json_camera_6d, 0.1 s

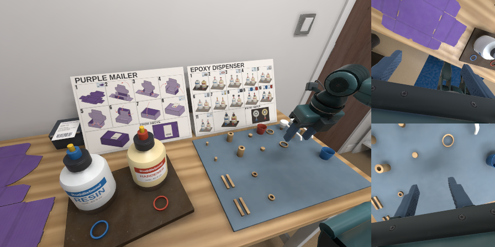R 355 41 531, -3 66 75, 99 -7 10, 54. L -542 -27 145, 0 81 59, 88 -28 38, 110. Base. Head -19 36. Camera 487, 0 -80 -59
{"right": {"position": [0.355, 0.041, 0.531], "rotation": [-0.117, -0.747, 0.655, 0.993, -0.071, 0.097], "gripper": 0.054}, "left": {"position": [-0.542, -0.027, 0.145], "rotation": [-0.472, -0.521, 0.711, 0.882, -0.281, 0.380], "gripper": 0.110}, "base": [0.000, 0.000, 0.000], "head": [-0.328, 0.637]}

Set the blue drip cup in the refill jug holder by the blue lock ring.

{"right": {"position": [0.406, 0.050, 0.546], "rotation": [-0.083, -0.766, 0.638, 0.996, -0.052, 0.067], "gripper": 0.054}, "left": {"position": [-0.542, -0.027, 0.145], "rotation": [-0.472, -0.521, 0.711, 0.882, -0.280, 0.380], "gripper": 0.110}, "base": [0.000, 0.000, 0.000], "head": [-0.326, 0.636]}
